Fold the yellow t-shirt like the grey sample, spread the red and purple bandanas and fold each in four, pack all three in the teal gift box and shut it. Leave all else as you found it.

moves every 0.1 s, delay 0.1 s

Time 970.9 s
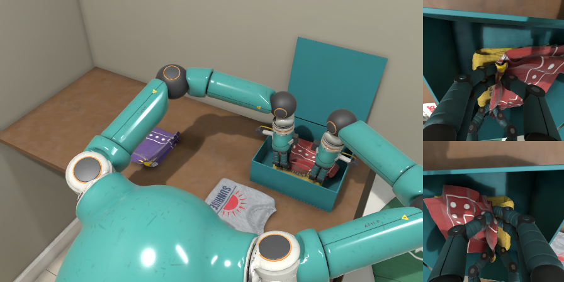C543 R579712442497599516453513413000t500491645i512505647m488506647e609657364 L555712455515599505547488587000t500516644i512499645m488501646e473646466

R499500498496500502500t500484500i500520500m500519500 L499500498496500502500t500510501i500477501m500479500
R499500498496500502500t500480501i500523500m500521500 L500500498496500502500t500514502i500475502m500474501
R499500498496500502500m500517501 L499500497496500502500i500481501m500479501
R498500498496500502500i500508500m500508500 L499500497496501502500
R499500498496500502500 L499500498496500502500t500502500
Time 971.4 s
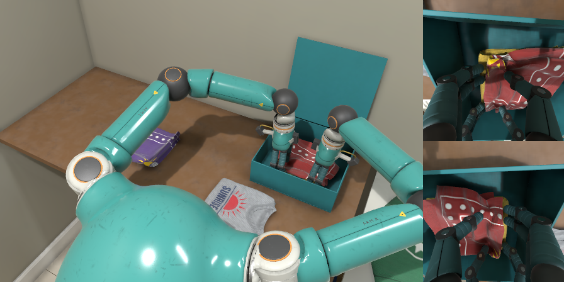C543 R578712441493599509452504412038t500472645i512527646m488527646e608657367 L554712454511599498548496588037t500528646i512474647m488475647e474648466

R499500498496500502500 L499500498496500503500i500499500
R498500497495500503500 L498500497495500503500
R498499497495500503500 L498499497494500503500
R498499497494500503500 L498498497494500503500
R499498497494500503500 L499498497495500503500
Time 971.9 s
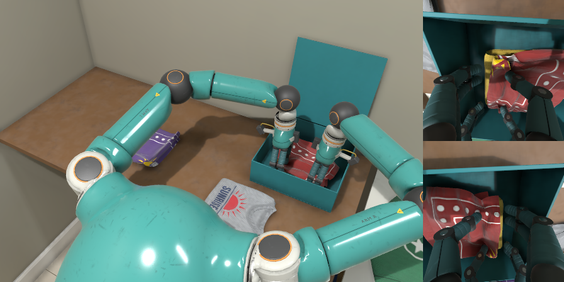C543 R577712439488599500452494412040t500471645i512528646m488528646e608658369 L553712452506599489548507588040t500529646i512472646m488472647e475650466

R499498497495500503500 L499499497496500503500
R499498497497500502500 L499499497497500502500
R498498498 L498497497498500501500
R499496498 L498495498
R499493498 L499493499i500499500
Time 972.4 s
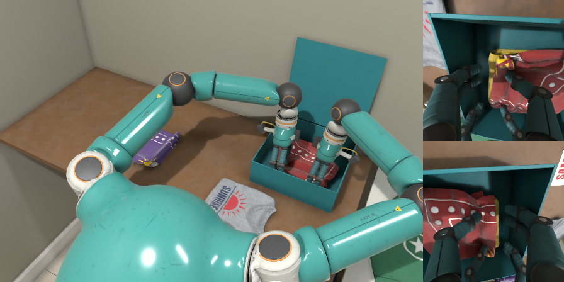C543 R576711438484599493453487413040t500471645i512528646m488528646e607658371 L552711451502598483547514587040t500529646i512473646m488472647e476651465

R499491498 L500491498
R499489498 L499490498
R499488499 L499488499
R499488499 L499487499
R499488499 L499487499
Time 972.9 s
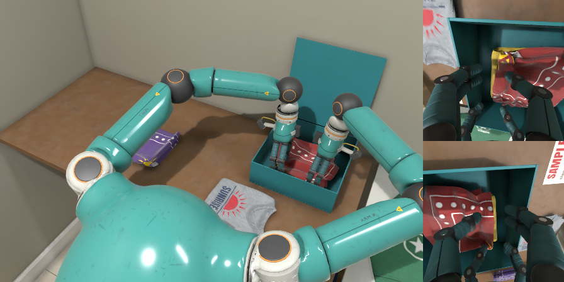C543 R575705437484599494453487413040t500471645i512528646m488528646e607656370 L552705450502599483547514587040t500529646i512472646m488472647e476649465

R500487499 L499487499501500499500
R499485498501500499500e499491496 L500486498502500499500
R499484498503500498500 L500484498503500499500
R499483498504500498500 L499483498503500498500
R499484498503500498500 L499483499503500498500
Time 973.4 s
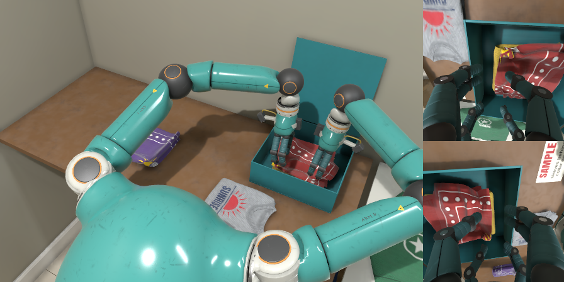C543 R575697436486599497452490413040t500471645i512528646m488528646e606653369 L552697449504599486547510587040t500529646i512472646m488472647e475644464

R499490499502500499500 L499490499502500499500
R500496500
L500500500
hold
R500501501t500504500i500496500m500496500
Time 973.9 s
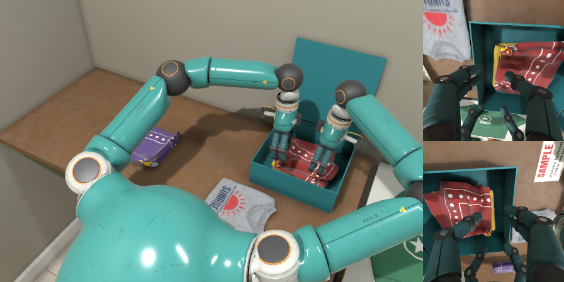C543 R575693436487599499452493412040t500471645i512528646m488528646e606651368 L551694449506599489548507588040t500529646i512472646m488472647e474641463

R502501504502500499500t500505500
R504502507503500497500i500496500m500496500
R505503510504500497500t500504500i500496500m500496500
R506504512506500497500t500504500i500496500m500496500
R507504513506500496500t500504500i500496500m500496500
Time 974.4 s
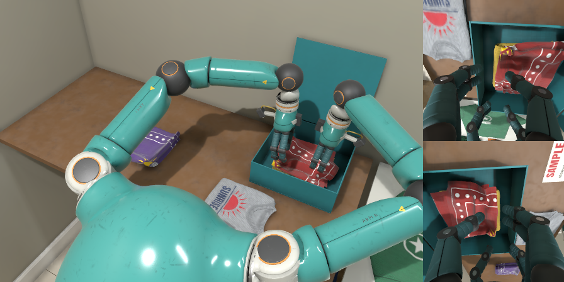C543 R577695440491599504452499412029t500476645i512522646m488523646e606651369 L551693449506599489548507588040t500529646i512472646m488472647e474641463

R507505513507501495500t500504500i500496500m500496500
R507507514507501495500t500504500i500496500m500496500
R507509514508500495500t500504500i500496500m500496500
R507510514507500495500t500504500i500496500m500496500
R507511513507500496500t500504500i500496500m500496500e500501500
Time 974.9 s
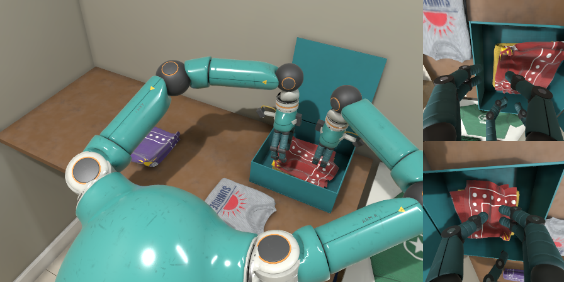C543 R581698447500598518452515413017t500483645i512517646m488517646e607653369 L551694449506599489548507588040t500529646i512472646m488472647e474641463

R506513513506500496500t500504500i500496500m500496500
R506514513506501495500t500504500i500496500m500496500
R505516512505501496500t500503500i500496500m500496500
R504517511505500496500t500504499i500497499m500497499
R504516510505500496500t500501500i500498500m500498500
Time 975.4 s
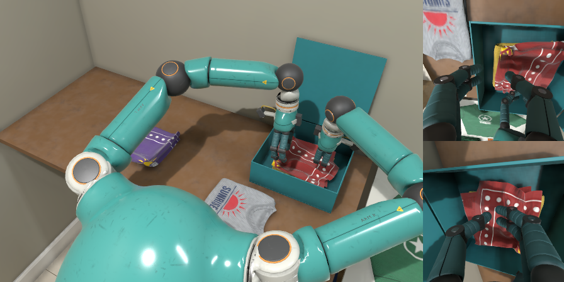C543 R584706455508596528453528416006t500488645i512511646m488511646e607655370 L551693449506599489548507588040t500529646i512472646m488472647e474641463

R504514510504501497500t500504498i500497499m500497499
R504513508503500498500t500499501i500500501m500499501
R503512507501500499500t500504499i500497499m500497499
R503511506t500498501i500501501m500501501
R503509505
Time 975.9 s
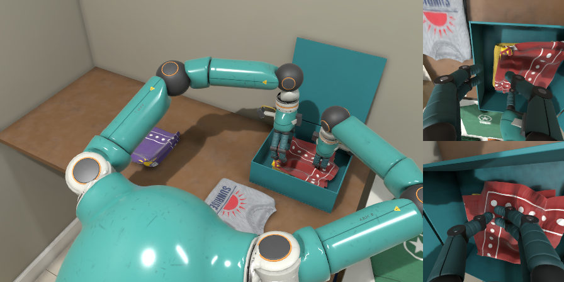C543 R586713460512594532454534418000t500491644i512508646m488509646e607659371 L551694449506599489548507588040t500529646i512472646m488472647e474641463

R502505505
R501502505i500501500
R501501505
R501501504
R501500504
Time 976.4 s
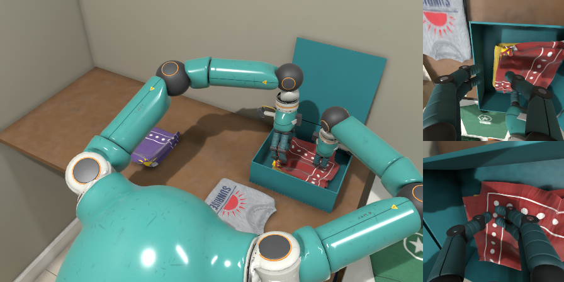C543 R587715462512594532454534418004t500489645i512510646m488510647e607660374 L551694449506599489548507588040t500529646i512472646m488472647e474641463

R501500505
R501500505
R501500505
R501500505
R501500504
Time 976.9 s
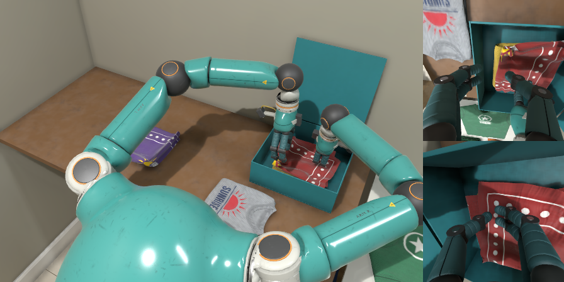C543 R588715465512594532454534418004t500489645i512510646m488510647e606661376 L551694449506599489548507588040t500529646i512472646m488472647e474641463

R501500502
R500500501
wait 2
R500500502
R500500504
R500500506
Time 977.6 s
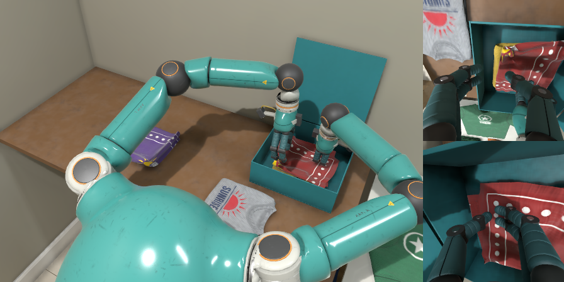C543 R588715466512594532454534418004t500489645i512510646m488510647e606661377 L551694449506599489548507588040t500529646i512472646m488472647e474641463

R501500506501500500500
R501500505
R500500505
R500500506
R501500506
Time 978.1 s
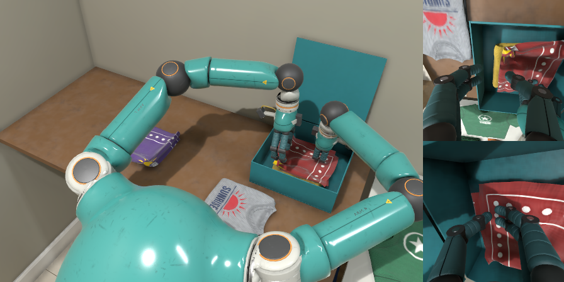C543 R588715469512594533454535418004t500489645i512510646m488510647e605662379 L551694449506599489548507588040t500529646i512472646m488472647e474641463

R501500506
R500499505
R500496503e498495502
R500492502
R500487500
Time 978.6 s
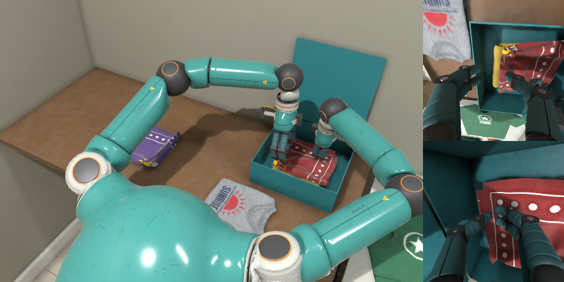C543 R589715472512594533454535418004t500489645i512510646m488510647e604661382 L551693449506599489548507588040t500529646i512472646m488472647e474641463

R500483497499500501500
R500478493498499503500
R499475489496499504500
R497473484494500505500
R495473480493499506500
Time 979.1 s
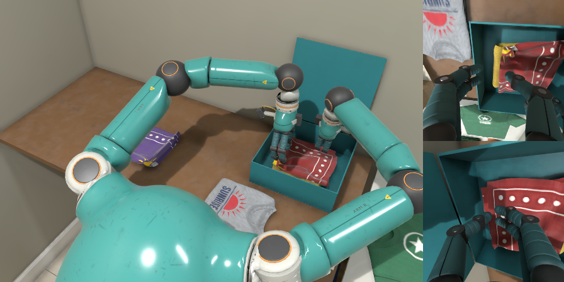C543 R588705469508595530454531417004t500489645i512510646m488510647e603657380 L551694449506599489548507588040t500529646i512472646m488472647e474641463

R494477476493499506500
R493481476493499506500
R495490485
R498497495
hold
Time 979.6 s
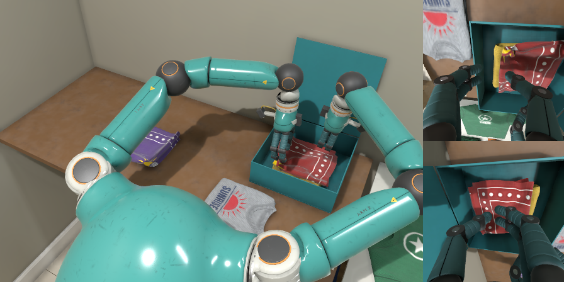C543 R585693458499598520453517414004t500489645i512510646m488510647e604653376 L551694449506599489548507588040t500529646i512472646m488472647e474641463

hold
R495499499499500501500t500495500i500505500m500505500e498495502 L496498502501500499500t500504500i500496500m500496500
R489497498498500501500t500487500i500513500m500513500 L491497505t500506500i500494500m500494500
R485495497t500480500i500520500m500520500 L487496507501500499500e486492506
R484495497499500501500t500481500i500519500m500519500 L485496507
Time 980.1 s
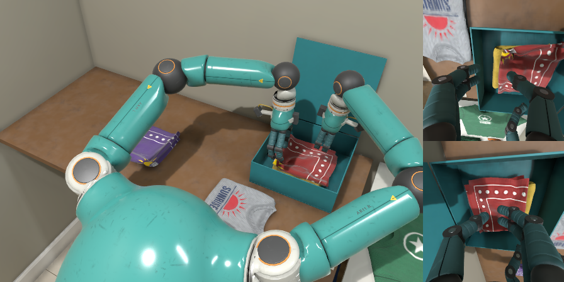C543 R582693457498598518452515413020t500481645i512518646m488518647e604651377 L549693450507599490548506588048t500533646i512468646m488468647e471640464

R482495497498500501500i500513500 L484495507501500500500
R480496497498500501500 L482495507502500500500
R477496498498500501500 L480495508502500499500
R476495498498500501500 L478495508
R473495498498500501500 L476496509501500499500
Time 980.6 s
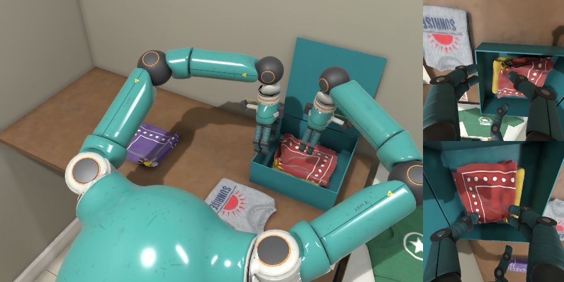C543 R571690455496599515452511413052t500465645i512534647m488533647e602650380 L539690454508599493548503588051t500535646i512467646m488466646e461637468

R471496498498500501500 L475497509502500499500
R469498499497500502500 L473497510
R468499499497500502500e490494514 L470498511501500500500
R465499500498500501500 L467500511501500500500
R461500501 L465501511
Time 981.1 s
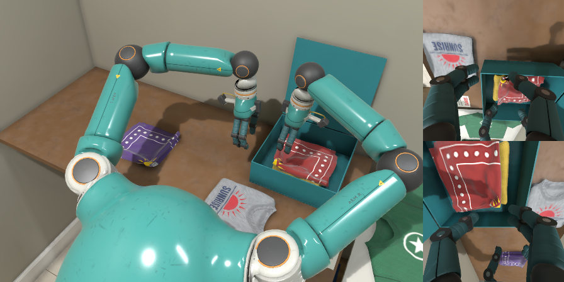C543 R554689454494599511452506413052t500465645i512534647m488534647e597648387 L524689460509599495548500588051t500535646i512467646m488466646e446636473

R458501503499500501500 L462501512
R456501504498500501500 L459502512500500501500
R453501505e476494525 L456502511e457501501
R451502506499500501500e473493525 L453502510501500502500e455501498
R449503506499500501500e470495526 L452502510e454504496
